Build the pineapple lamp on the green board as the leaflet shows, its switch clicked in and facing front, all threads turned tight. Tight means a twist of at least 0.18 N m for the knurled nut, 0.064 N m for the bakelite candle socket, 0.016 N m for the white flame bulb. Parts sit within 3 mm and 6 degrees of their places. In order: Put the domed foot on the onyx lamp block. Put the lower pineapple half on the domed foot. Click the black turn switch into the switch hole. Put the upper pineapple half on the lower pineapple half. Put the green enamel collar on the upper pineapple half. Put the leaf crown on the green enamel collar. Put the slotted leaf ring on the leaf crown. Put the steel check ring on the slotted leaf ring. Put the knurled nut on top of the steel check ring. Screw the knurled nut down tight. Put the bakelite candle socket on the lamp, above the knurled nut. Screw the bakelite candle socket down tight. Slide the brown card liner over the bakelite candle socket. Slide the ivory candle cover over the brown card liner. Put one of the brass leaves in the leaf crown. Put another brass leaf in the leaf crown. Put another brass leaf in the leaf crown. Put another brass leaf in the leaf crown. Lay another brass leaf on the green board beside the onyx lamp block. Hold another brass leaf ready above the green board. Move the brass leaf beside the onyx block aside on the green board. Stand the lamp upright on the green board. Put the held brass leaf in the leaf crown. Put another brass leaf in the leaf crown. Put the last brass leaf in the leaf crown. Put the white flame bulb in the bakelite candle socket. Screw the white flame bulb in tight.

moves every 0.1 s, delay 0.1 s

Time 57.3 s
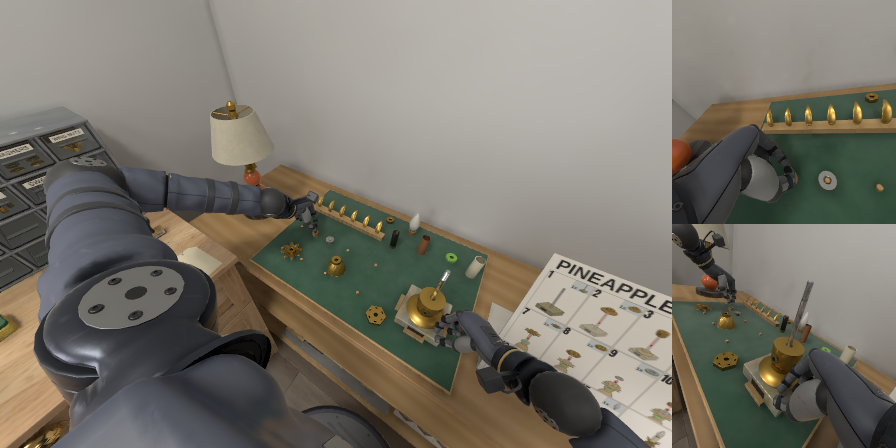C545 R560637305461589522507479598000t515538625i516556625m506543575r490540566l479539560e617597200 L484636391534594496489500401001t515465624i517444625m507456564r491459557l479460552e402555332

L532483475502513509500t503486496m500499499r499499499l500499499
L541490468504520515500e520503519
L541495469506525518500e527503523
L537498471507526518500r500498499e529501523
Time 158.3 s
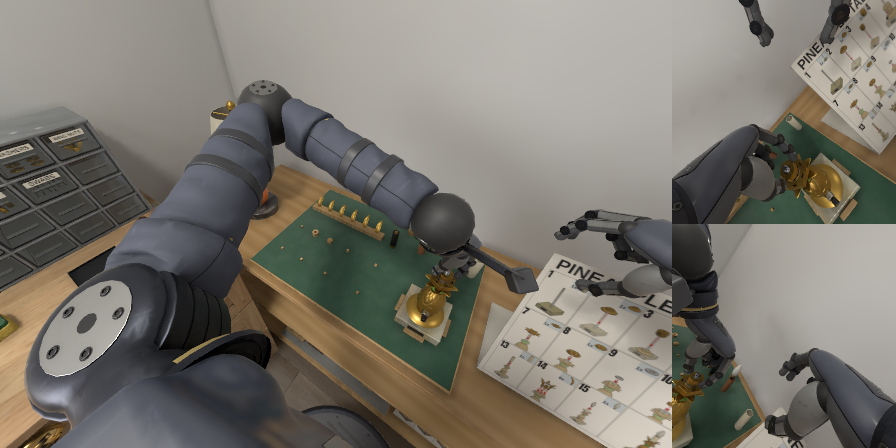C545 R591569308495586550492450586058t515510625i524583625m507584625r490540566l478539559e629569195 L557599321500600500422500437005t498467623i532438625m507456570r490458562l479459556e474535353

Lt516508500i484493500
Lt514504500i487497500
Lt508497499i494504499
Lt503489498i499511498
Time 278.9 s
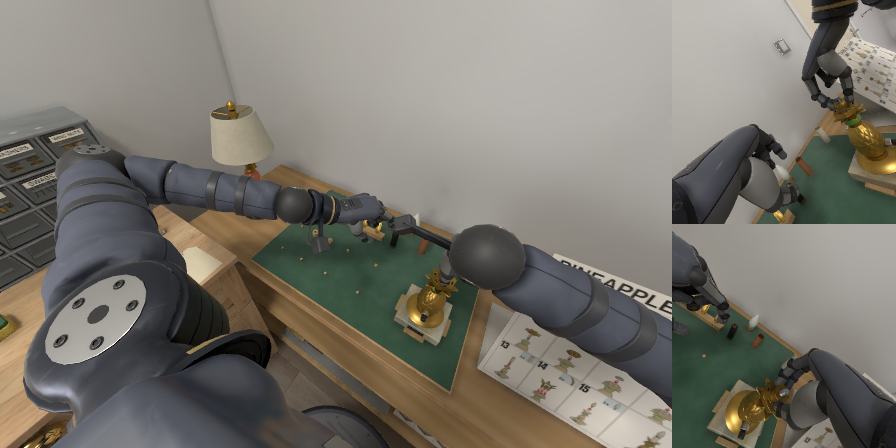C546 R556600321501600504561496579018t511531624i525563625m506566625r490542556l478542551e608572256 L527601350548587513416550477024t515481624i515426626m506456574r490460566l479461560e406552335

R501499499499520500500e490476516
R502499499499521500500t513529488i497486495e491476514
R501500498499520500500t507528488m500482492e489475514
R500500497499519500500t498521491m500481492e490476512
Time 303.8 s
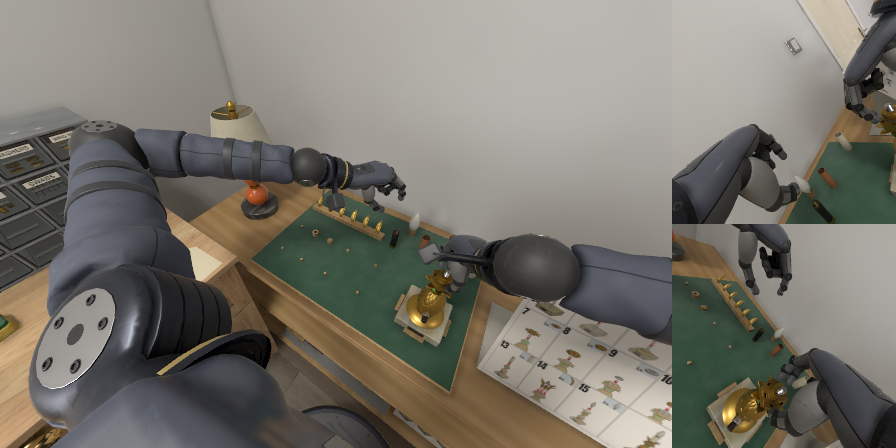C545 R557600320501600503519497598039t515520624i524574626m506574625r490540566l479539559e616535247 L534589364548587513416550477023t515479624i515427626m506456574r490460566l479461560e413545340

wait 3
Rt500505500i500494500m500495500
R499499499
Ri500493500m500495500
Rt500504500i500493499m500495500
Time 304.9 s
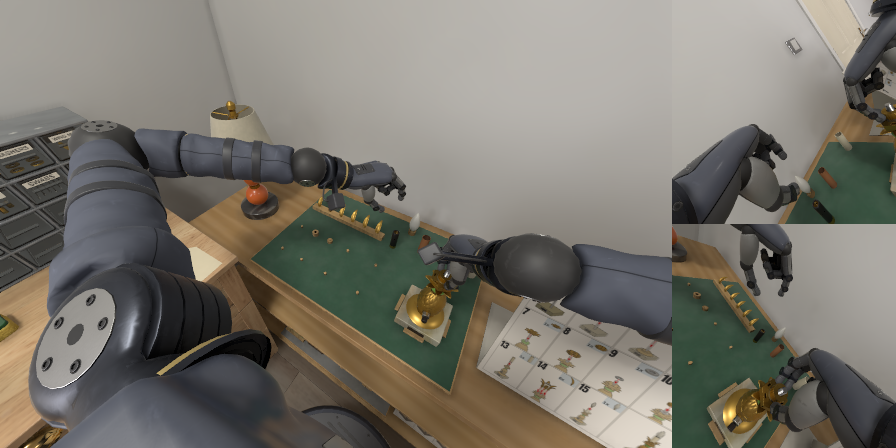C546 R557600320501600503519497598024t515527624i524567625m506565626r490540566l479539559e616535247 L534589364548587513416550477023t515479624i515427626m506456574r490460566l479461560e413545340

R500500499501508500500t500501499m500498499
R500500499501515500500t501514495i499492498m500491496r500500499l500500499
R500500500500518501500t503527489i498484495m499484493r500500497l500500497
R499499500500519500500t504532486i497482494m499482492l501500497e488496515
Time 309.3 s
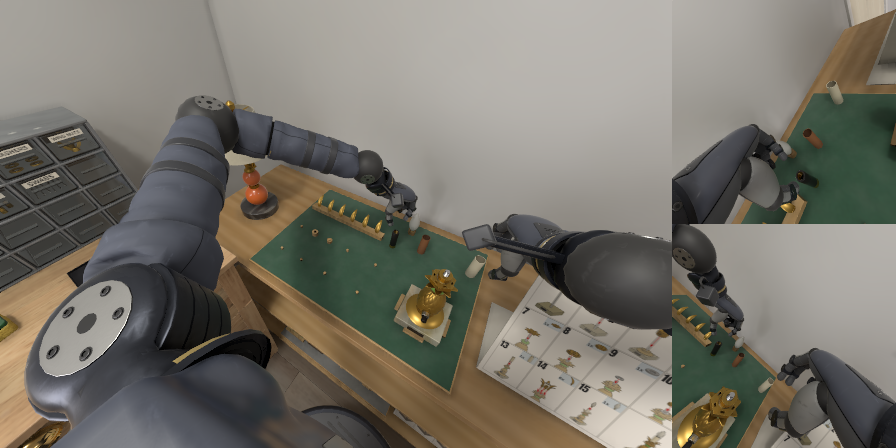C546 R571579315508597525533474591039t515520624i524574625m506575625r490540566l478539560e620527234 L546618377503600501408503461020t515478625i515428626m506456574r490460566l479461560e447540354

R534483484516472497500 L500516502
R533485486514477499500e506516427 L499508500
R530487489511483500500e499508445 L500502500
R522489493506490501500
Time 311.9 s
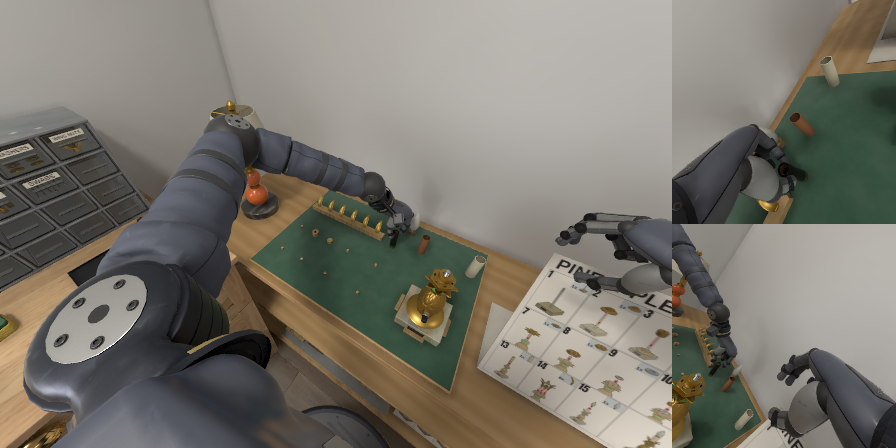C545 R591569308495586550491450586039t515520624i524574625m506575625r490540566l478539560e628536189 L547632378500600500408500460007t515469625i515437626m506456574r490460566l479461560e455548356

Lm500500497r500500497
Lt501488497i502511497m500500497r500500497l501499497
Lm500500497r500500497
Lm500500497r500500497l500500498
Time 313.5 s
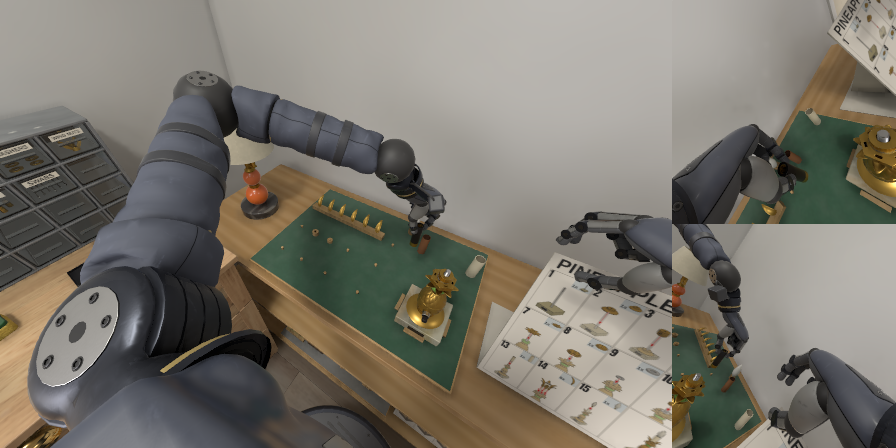C545 R591568308495586550491450586039t515520624i524574625m506575625r490540566l478539560e628536189 L552598351500600500409500460006t515467624i516437625m507455563r490457556l478458551e451532353

L508456451
L508460453
L507467459
L505476466e515478490
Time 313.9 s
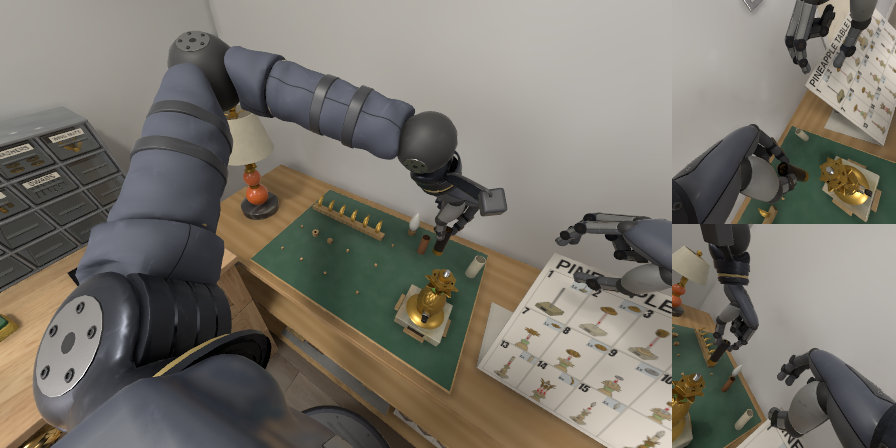C545 R591569308495586550491450586039t515520624i524574625m506575625r490540566l478539560e628536189 L555580330500600500409500460006t515467624i516437625m507455563r490457555l478458551e457520350

L504491475
L503505484
L501512492
L500512498
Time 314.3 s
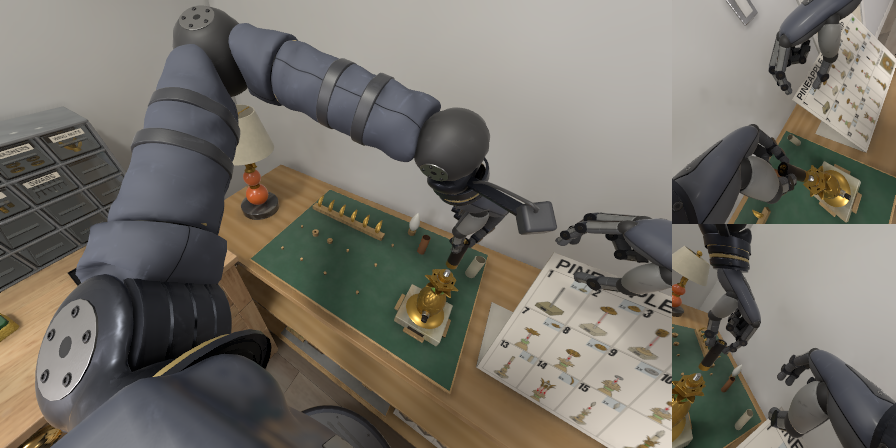C545 R591569308495586550491450586039t515520624i524574625m506575625r490540566l478539560e628536189 L557577320500600500408500460006t515467624i516437625m507455563r490457555l478458551e463514347

L500507500
hold
L500500500
hold
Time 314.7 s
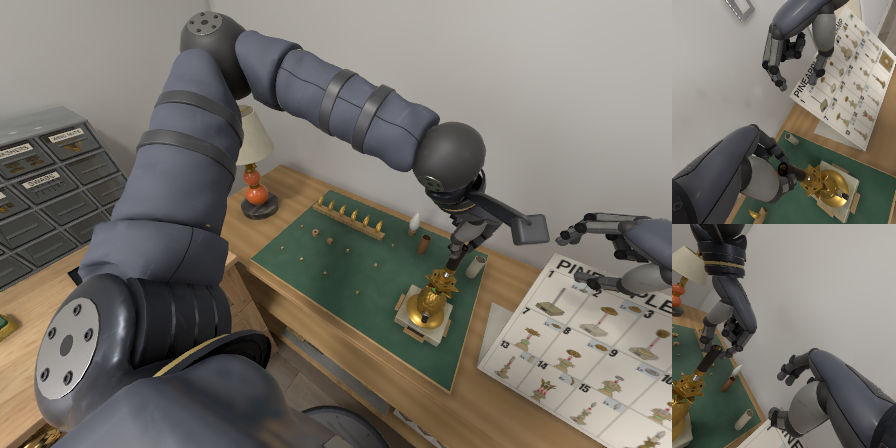C545 R591569308495586550491450586039t515520624i524574625m506575625r490540566l478539560e628536189 L557580320500600500408500460006t515467624i516437625m507455563r490457555l478458551e464515348

hold
hold
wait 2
L500502499501500500500
L500504499
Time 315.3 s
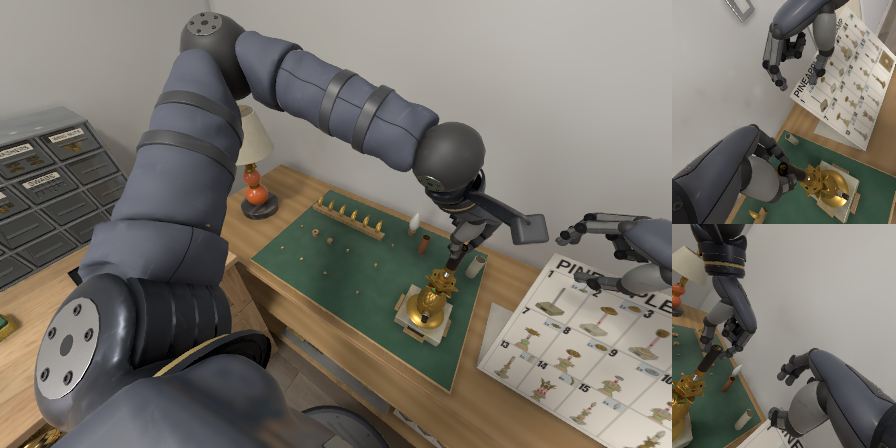C545 R591569308495586550491450586039t515520624i524574625m506575625r490540566l478539560e628536189 L557580320500600500408500460006t515467624i516437625m507455563r490457555l478458551e464515348

L500505500501500500500
L500506500
L499506500
L499505500
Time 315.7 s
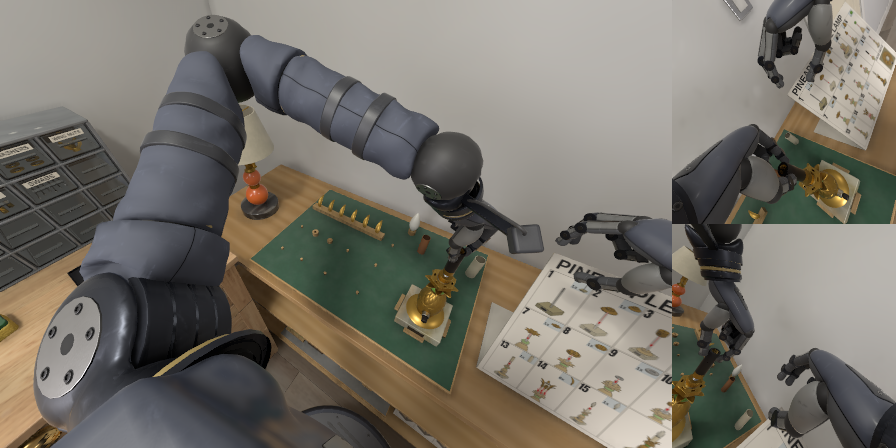C545 R591569308495586550491450586039t515520624i524574625m506575625r490540566l478539560e628536189 L557583320500600501408500460006t515467624i516437625m507455563r490457555l478458551e465516348

L500504500
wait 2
Lt501487496i501513496
Lt501495499i501504499m500500501r500500501l500500501
L499502500500500500500t500505500i500495500m500500502r500501502l500501502
Lm500500503r500501502
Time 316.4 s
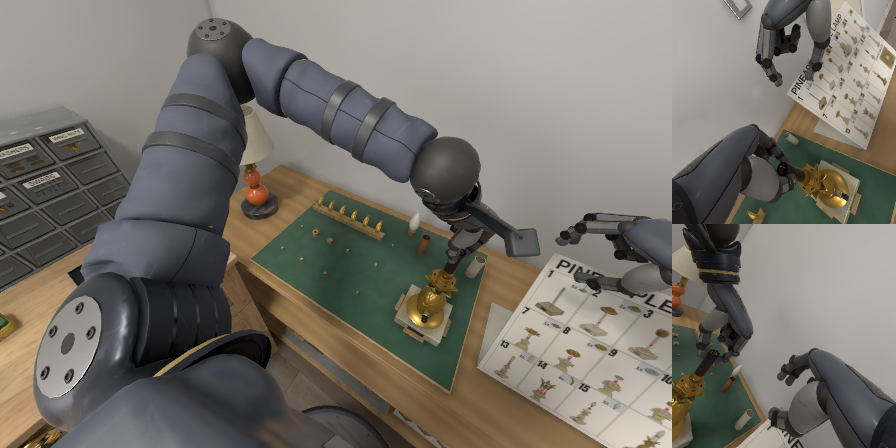C545 R591569308495586550491450586039t515520624i524574625m506575625r490540566l478539560e628536189 L557583320500600501408501460006t515467624i516437625m507455563r490457556l478458551e465517349

L500502501m500500503r500501502l501501502
Lt501502500i499499500r500500502
Lm500500502l501500502
Lt501498500i499502500r500500501
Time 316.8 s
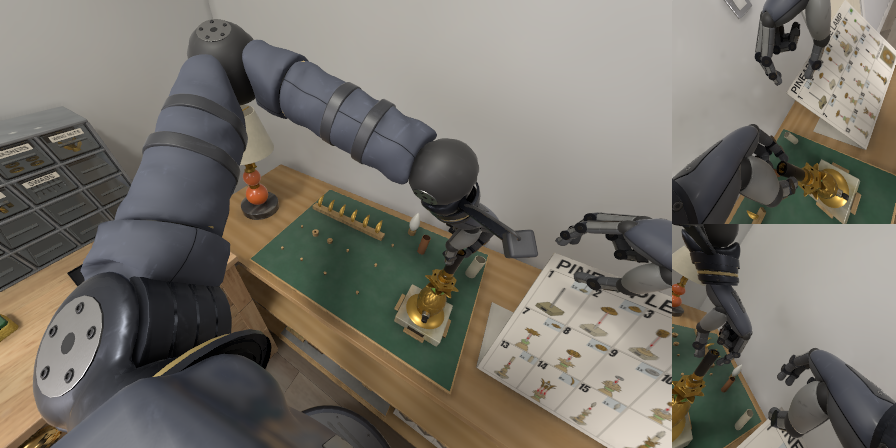C545 R591569308495586550491450586039t515520624i524574625m506575625r490540566l478539560e628536189 L557584320500600501408500460013t516472624i515433625m507455566r490458559l478459554e465517349

Lt501493499i501507499m500500502r500500501
Lt501487498i502513498
Lt500485497i502515497r500500501
Lt497487497i502514497l500500501
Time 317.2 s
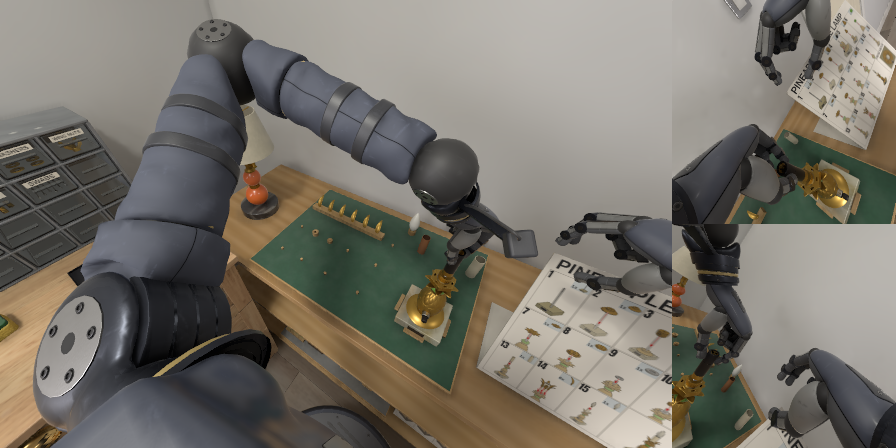C545 R591569308495586550491450586039t515520624i524574625m506575625r490540566l478539560e628536189 L557584320500600501408500460006t517467624i516437625m507455568r490458560l479459555e465517349

Lt497487496i503514496
Lt497486496m500500501
Li503514495
Lt498484496i503514495
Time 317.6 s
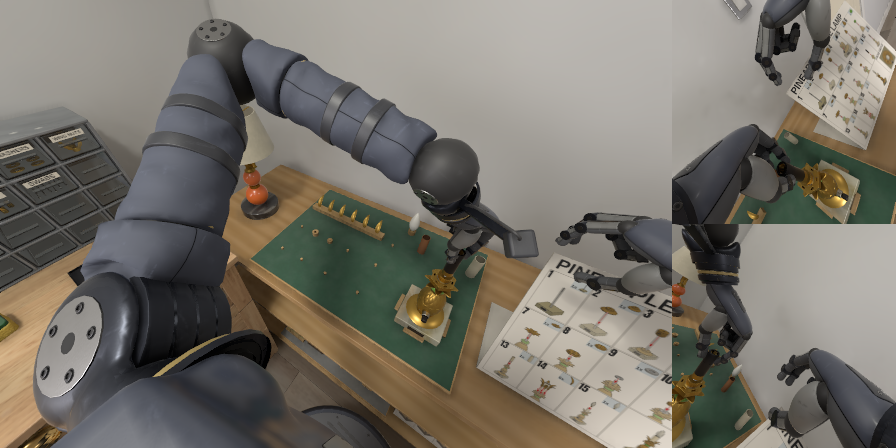C545 R591569308495586550491450586039t515520624i524574625m506575625r490540566l478539560e628536189 L557584320500600501408501460005t513467625i518438626m507455569r490458561l478459556e465517349

Li503515495
Lt499483496
Lt501483497i501515496
Lt503483497r500500501
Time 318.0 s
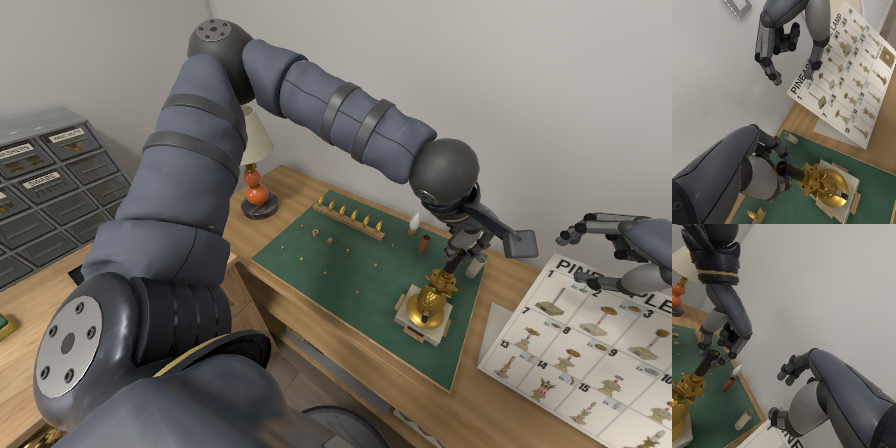C545 R591569308495586550491450586039t515520624i524574625m506575625r490540566l478539560e628536189 L557584320500600501408500460002t507465625i524441625m507455569r490458561l478459556e465517349

Lt496497500i503501500
Lt495500500i504497500
Lt496501499i503496500
Lt501504499i499494500
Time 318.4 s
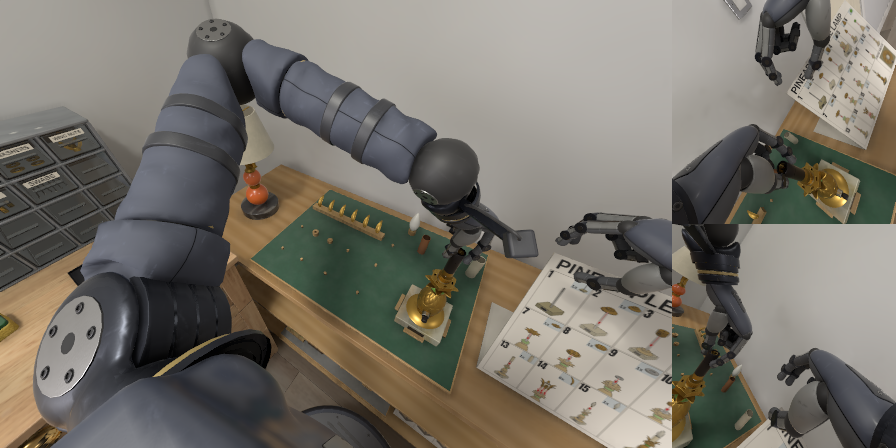C545 R591569308495586550491450586039t515520624i524574625m506575625r490540566l478539560e628536189 L557584320500600501409500460001t501464625i529441625m507455569r490458562l478459556e465517349

Lt508507500i493493500
Lt514507500i488494500
Lt513505500i488496500
Lt508498499i493503499
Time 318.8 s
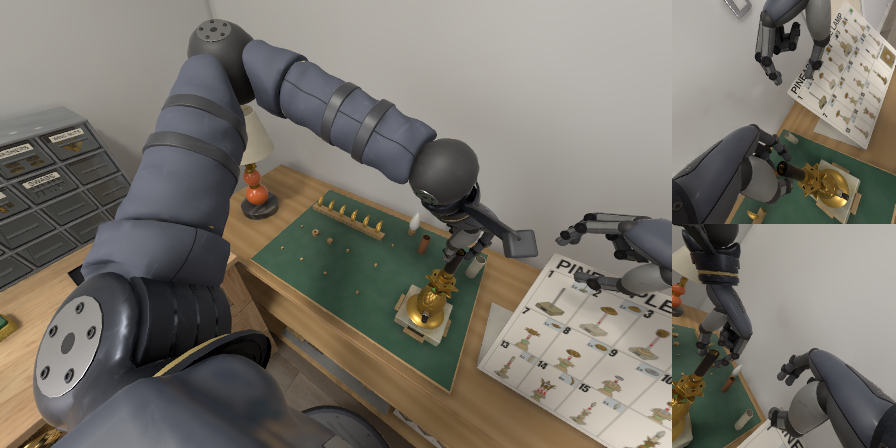C545 R591569308495586550491450586039t515520624i524574625m506575625r490540566l478539560e628536189 L557584320500600501408501460011t512470625i520434626m507455569r490458562l478459556e465517349

Lt503490498i498510498
Lt501485497i502515497
Lt498486497i503514497
Li503514496
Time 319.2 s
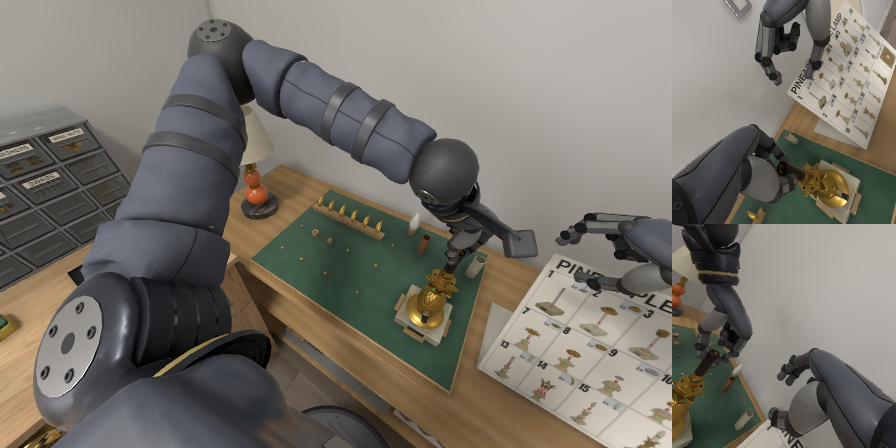C545 R591569308495586550491450586039t515520624i524574625m506575625r490540566l478539560e628536189 L557584320500600501408501460006t516467624i516437625m507455569r490458562l478459556e465517349

Lt498486496
Lt498486496i503514496
Lt498485496
Lt498484496i503515495
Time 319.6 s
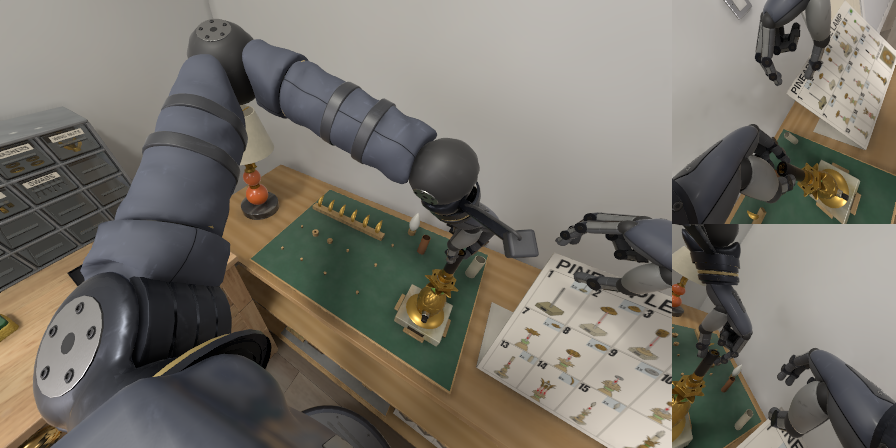C545 R591569308495586550491450586039t515520624i524574625m506575625r490540566l478539560e628536189 L557584320500600501408501460005t513467625i519438626m507455569r490458562l478459556e465517349

Lt499483496i503515495
Lt500483497
Lt502483497i500515496
Lt497497500i502501500
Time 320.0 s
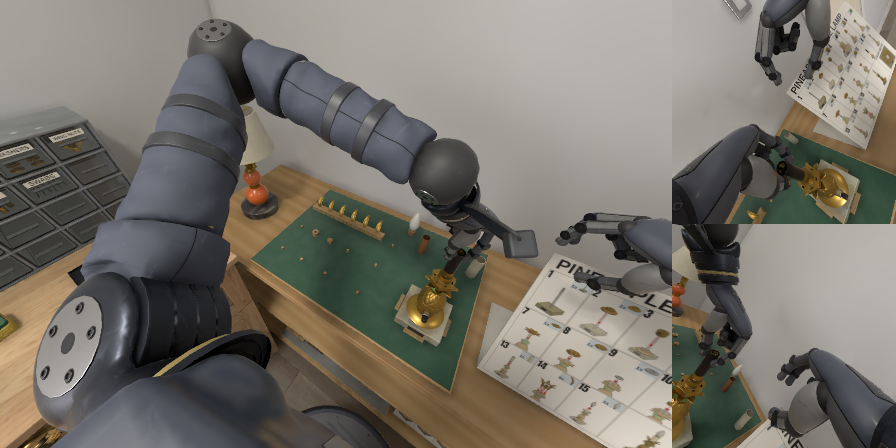C545 R591569308495586550491450586039t515520624i524574625m506575625r490540566l478539560e628536189 L557584320500600501408500460001t506464625i525442625m507455569r490458562l478459556e465517349

Lt497499500i504499500
Lt496501500i504497500
Lt499502499i501496500
Lt505505499i495493500
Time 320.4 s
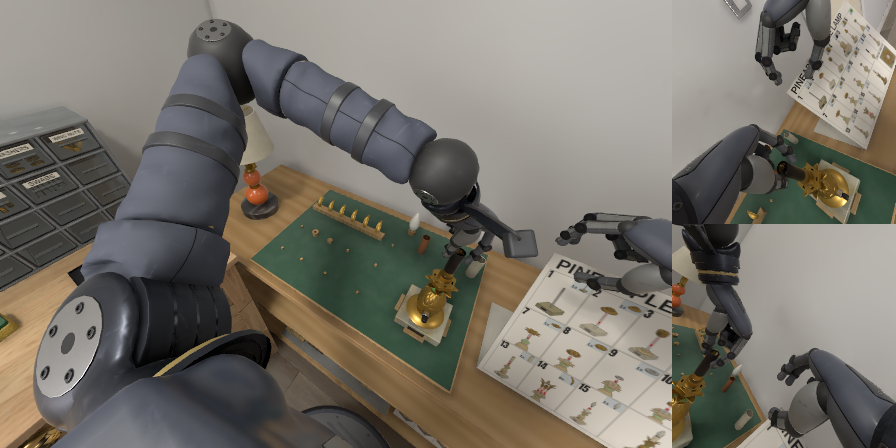C545 R591569308495586550491450586039t515520624i524574625m506575625r490540566l478539560e628536189 L557584320500600501408500460001t501464625i530441625m507455569r490458562l478459556e465517349

Lt512507500i489493500
Lt514506500i487495500
Lt510501500i491500500
Lt505494499i497507499
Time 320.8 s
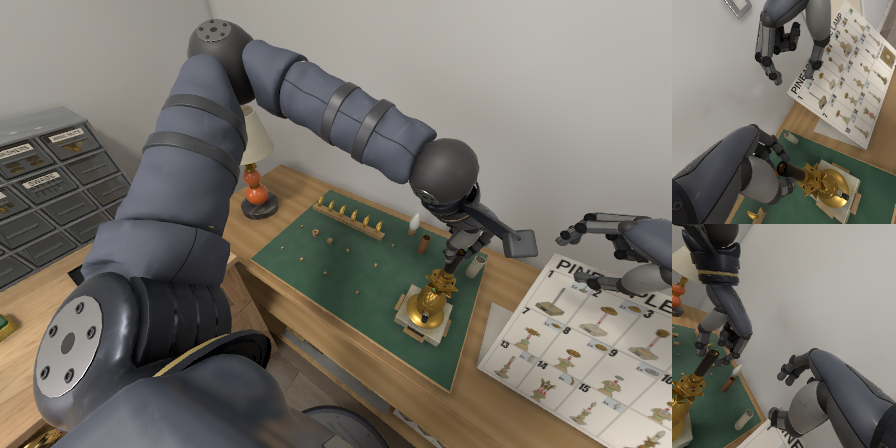C545 R591569308495586550491450586039t515520624i524574625m506575625r490540566l478539560e628536189 L557584320500600501408501460011t512470625i519433625m507455569r490458562l478459556e465517349

Lt502487497i501514497
Lt501485496i502515496
Lt498487496
Lt498487496i503514496
Lt497486496
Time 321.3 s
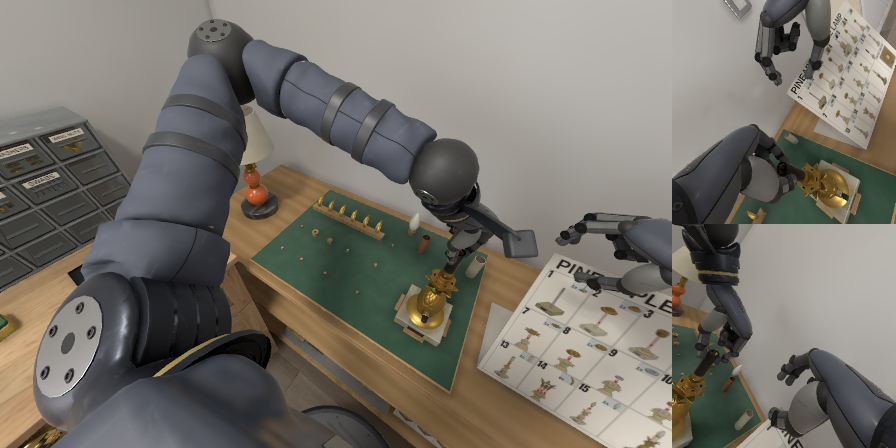C545 R591569308495586550491450586039t515520624i524574625m506575625r490540566l478539560e628536189 L557584320500600501408500460006t515467624i515437625m507455569r490458562l478459556e465517349

Lt497485497i504514496
Lt498484496i504514495
Lt498483496i503515495
Lt500483496i502515495
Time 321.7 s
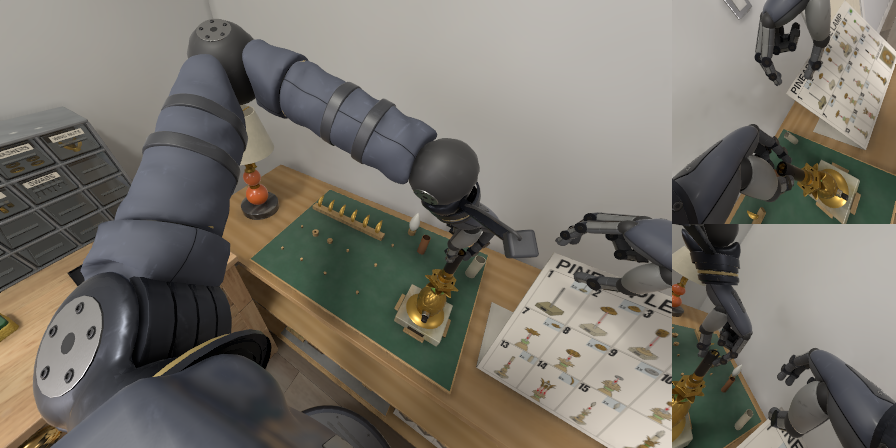C545 R591569308495586550491450586039t515520624i524574625m506575625r490540566l478539560e628536189 L557584320500600501408500460004t510466625i521439625m507455569r490458562l478459556e465517349

Lt501483497i500515496
Li499514496
Lt497498500i503500500
Lt496501500i505497500
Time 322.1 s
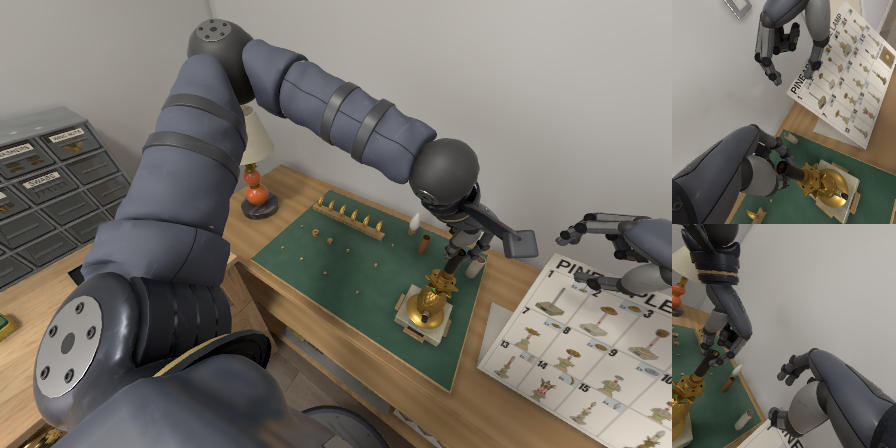C545 R591569308495586550491450586039t515520624i524574625m506575625r490540566l478539560e628536189 L557584320500600501408500460000t504463625i526444625m507455569r490458562l478459556e465517349

Lt498502500i504495500
Lt502504499i498493500
Lt509507499i491493500
Lt514507500i487494500
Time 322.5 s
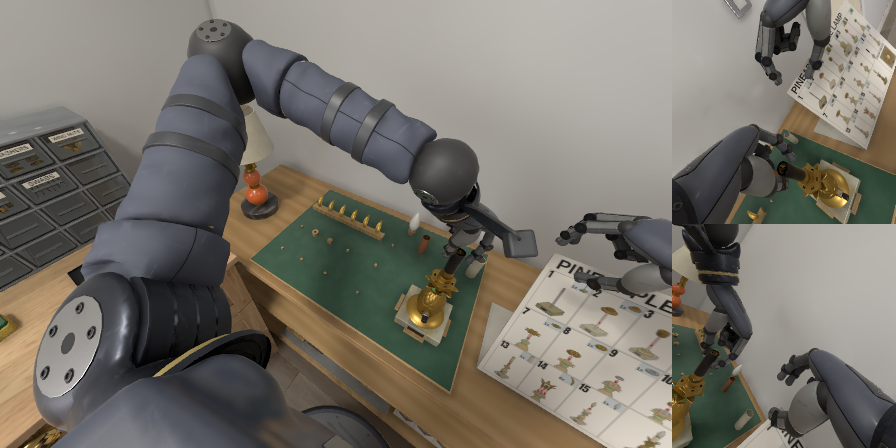C545 R591569308495586550491450586039t515520624i524574625m506575625r490540566l478539560e628536189 L557584320500600501408500460005t503466624i528437625m507455569r490458562l478459556e465517348

Lt512503500i489498500
Lt507496499i495504499
Lt503489498i500511498
Lt501485497i502515497
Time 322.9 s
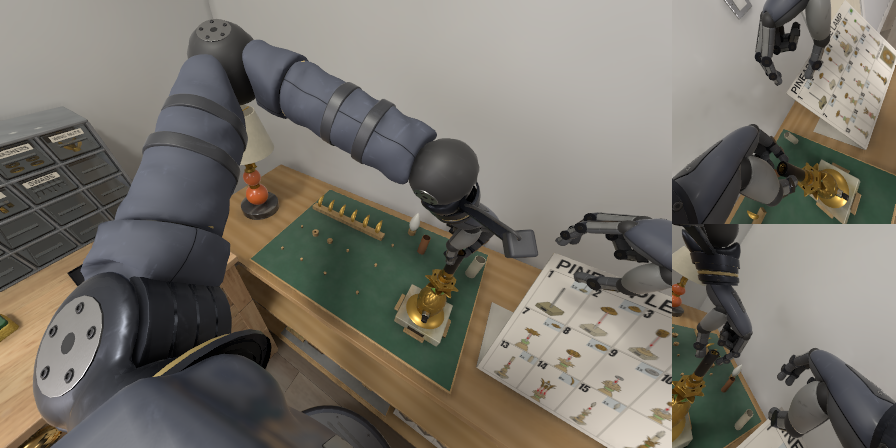C545 R591569308495586550491450586039t515520624i524574625m506575625r490540566l478539560e628536189 L557584320500600501408500460008t516469624i516436625m507455569r490458562l478459556e465517349

Lt498486497i502514497
hold
Lt497486496i503514496
hold
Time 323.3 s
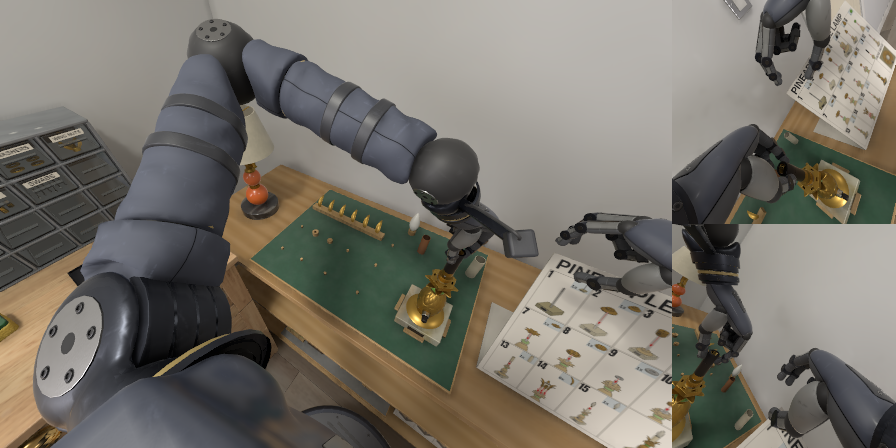C545 R591569308495586550491450586039t515520624i524574625m506575625r490540566l478539560e628536189 L557584320500600501408501460006t515467625i516437626m507455569r490458562l478459556e465517349

Lt498485496i504515495
Lt499484496
Lt500483496i503515495
Lt501483497
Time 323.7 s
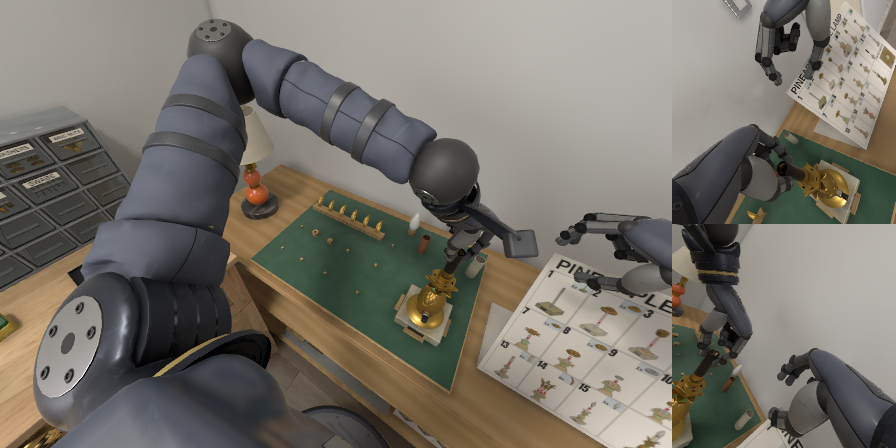C545 R591569308495586550491450586039t515520624i524574625m506575625r490540566l478539560e628536189 L557584320500600501408501460003t509466625i522440625m507455569r490458562l478459556e465517349

Lt503483497i499514496
Lt497497500i502500501
Lt496500500i504498501
Lt497501500i505497500
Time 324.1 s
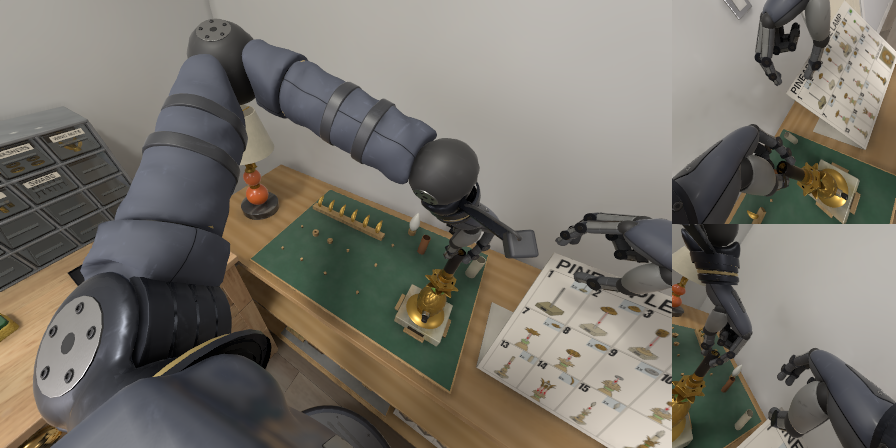C545 R591569308495586550491450586039t515520624i524574625m506575625r490540566l478539560e628536189 L557584320500600501408501460000t503464625i526443626m507455569r490458562l478459556e465517349

Lt500503500i501495500
Lt507506500i494493500
Lt512507500i488493500
Lt513505500i487495500
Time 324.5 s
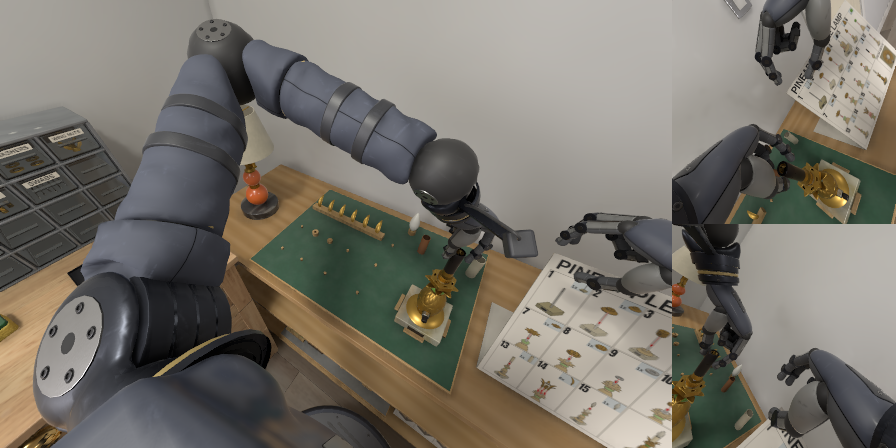C545 R591569308495586550491450586039t515520624i524574625m506575625r490540566l478539560e628536189 L557584320500600501408500460007t506468625i525436626m507455569r490458562l478459556e465517349

Lt509500499i492501499
Lt505492498i498509498
Lt502486497i502515497
Lt498486497i502515497
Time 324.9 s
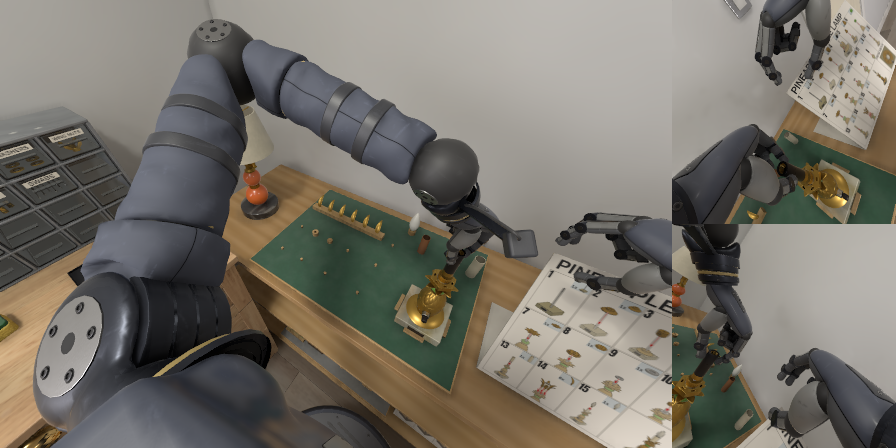C545 R591569308495586550491450586039t515520624i524574625m506575625r490540566l478539560e628536189 L557584320500600501408500460007t517468624i515437625m507455569r490458562l478459556e465517349

hold
Lt497486496i502514496
Li504514495
Lt498485496
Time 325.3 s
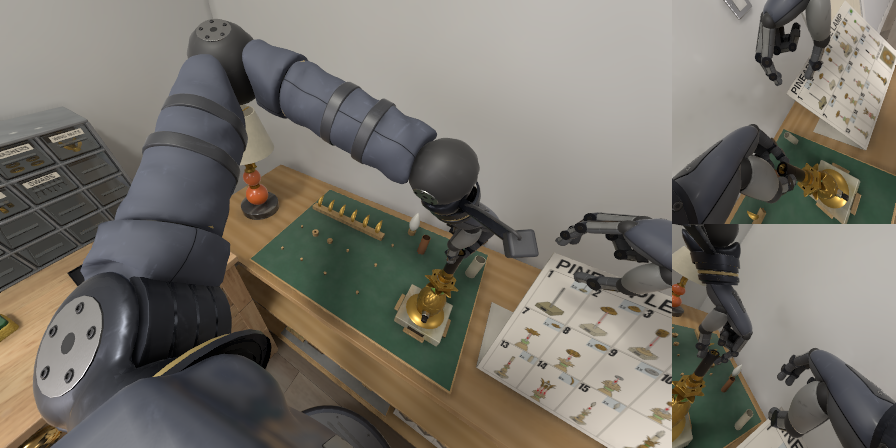C545 R591569308495586550491450586039t515520624i524574625m506575625r490540566l478539560e628536189 L557584320500600501408501460006t514467625i516438626m507455569r490458562l478459556e465517349

Lt498484496i504514495
Lt499483496i503514495
Lt500482497i502514496
Li500514496
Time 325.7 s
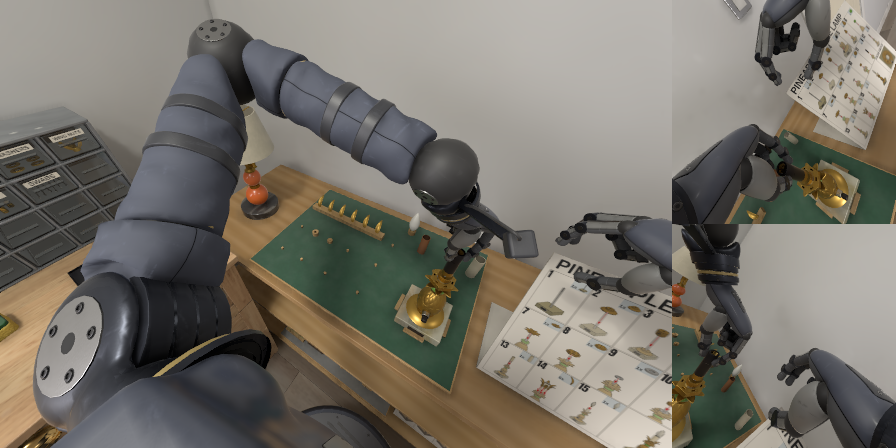C545 R591569308495586550491450586039t515520624i524574625m506575625r490540566l478539560e628536189 L557584320500600501408500460002t507465625i523440625m507455569r490458562l478459556e465517349

Lt497496500i503502501
Lt497499499i504499500
Lt496501500i505497500
Lt498502499i502496499
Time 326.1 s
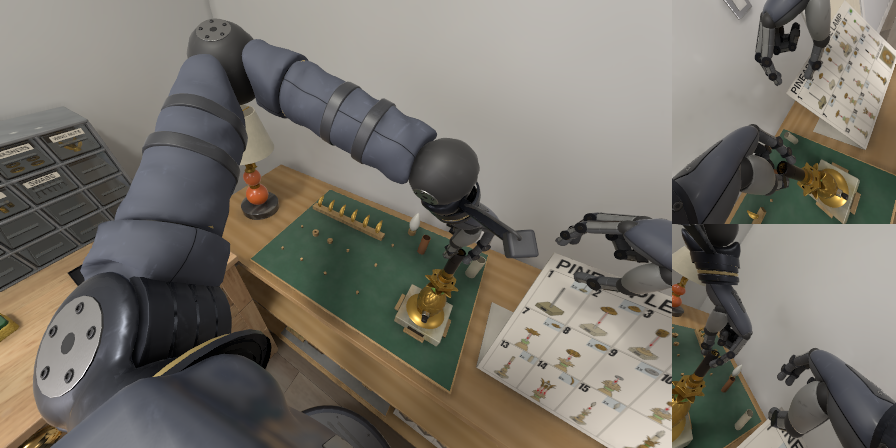C545 R591569308495586550491450586039t515520624i524574625m506575625r490540566l478539560e628536189 L557584320500600501408500460000t503464625i528442625m507455569r490458562l478459556e465517349

Lt504505500i497494500
Lt511507499i490493500
Lt514506500i487494500
Lt511502500i490499500
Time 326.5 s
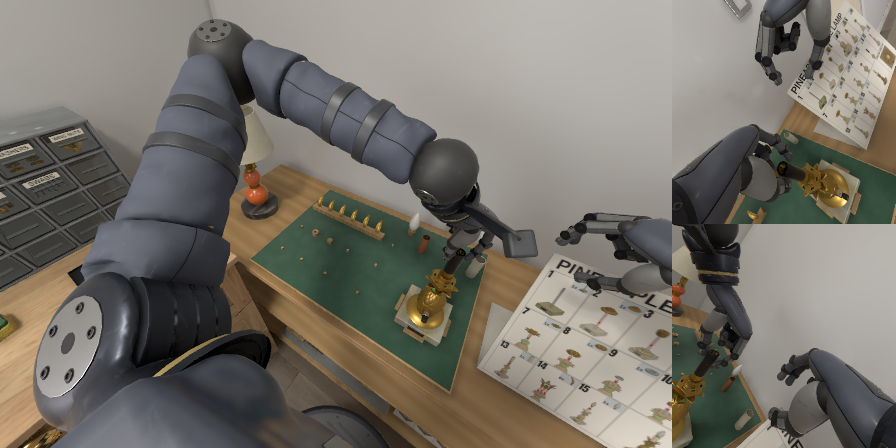C545 R591569308495586550491450586039t515520624i524574625m506575625r490540566l478539560e628536189 L557584320500600501408500460009t509469624i523434625m507455569r490458562l478459556e465517349

Lt506495499i496506499
Lt502488498i500513498
Lt501485496i502515496
Lt498486496i502514496
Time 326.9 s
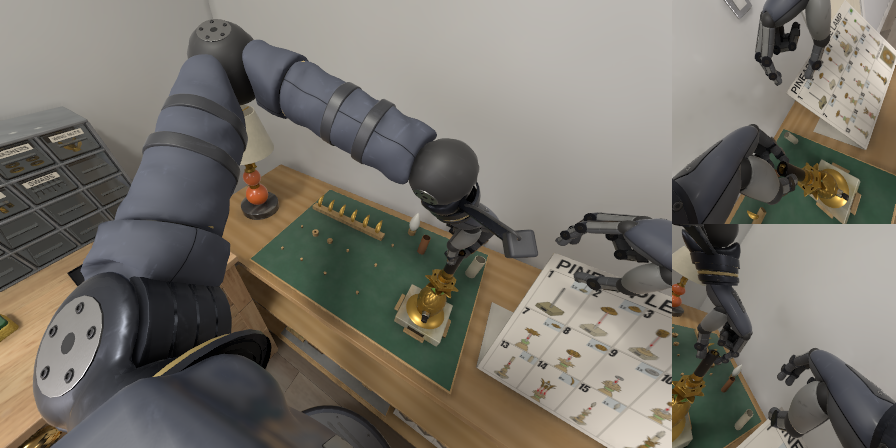C545 R591569308495586550491450586039t515520624i524574625m506575625r490540566l478539560e628536189 L557584320500600501408501460006t517468624i516437625m507455569r490458562l478459556e465517349

Lt497487496
Lt497486496i503514496
Lt497485496i504514496
Lt498484496i504514496
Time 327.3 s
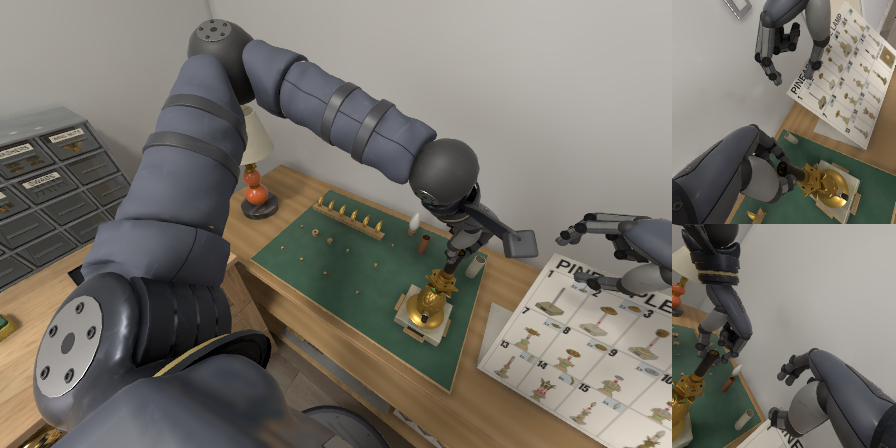C545 R591569308495586550491450586039t515520624i524574625m506575625r490540566l478539560e628536189 L557584320500600501408501460006t514467624i517438625m507455569r490458562l478459556e465517349

Lt499483497i503514496
Lt500483497i502514496
L500501501t502483497i501514496
Li499514496
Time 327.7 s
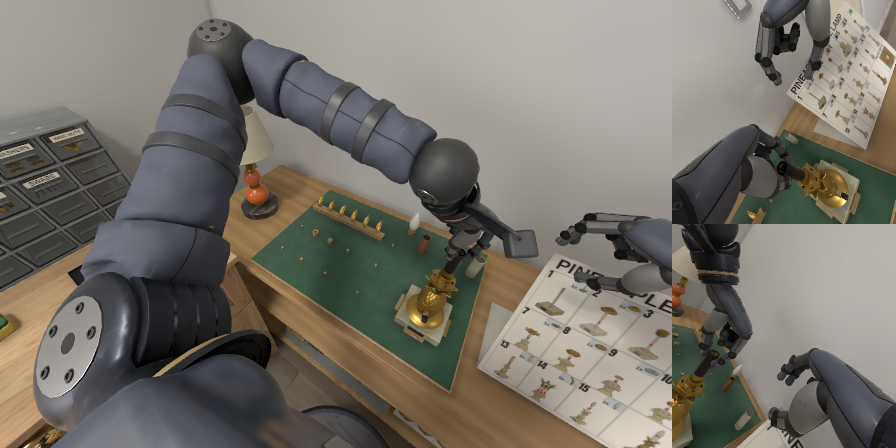C545 R591569308495586550491450586039t515520624i524574625m506575625r490540566l478539560e628536189 L557584320500600501408501460001t507465625i524442625m507455569r490458562l478459556e465517349

Lt497498499i503500500
Lt495501499i504497500
Li503495500
Lt501504500i499494500
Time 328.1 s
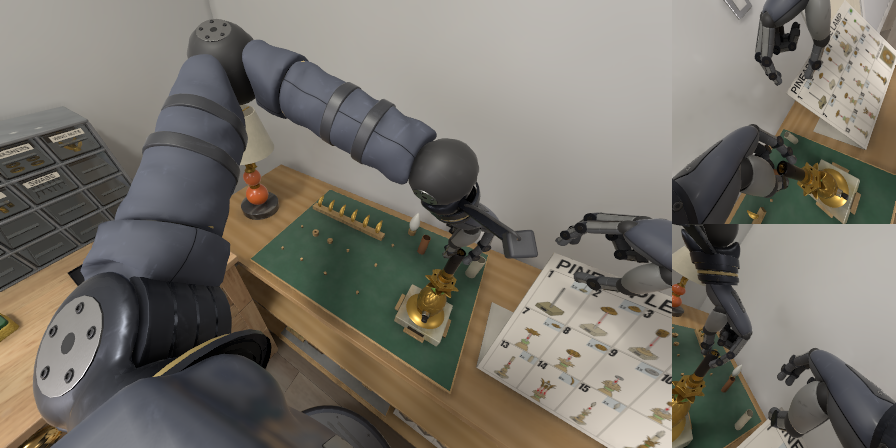C545 R591569308495586550491450586039t515520624i524574625m506575625r490540566l478539560e628536189 L557584320500600501409501460001t502464624i529442625m507455569r490458562l478459556e465517349

Lt508507500i493493500
Lt514507500i488494500
Lt513505500i488496500
Lt508498499i493502499
